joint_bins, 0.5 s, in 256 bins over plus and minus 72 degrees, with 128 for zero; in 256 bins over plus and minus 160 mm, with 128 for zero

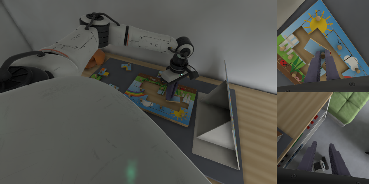R joints 103 63 -74 132 -82 109 98, 361 -271 305, 22 -12 -97, -49 -87 0, 34. L joints 84 55 -97 90 -93 79 -54, 490 325 82, -1 0 -100, -100 1 1, 12. Torso joints 381. Base. Head 55 47. Camera 116 65 570, 39 56 -73, 82 -57 0

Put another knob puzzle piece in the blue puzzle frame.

128 128 128 128 128 128 128 68 124 111 129 107 128 125 98 0 127 128 128 128 128 128
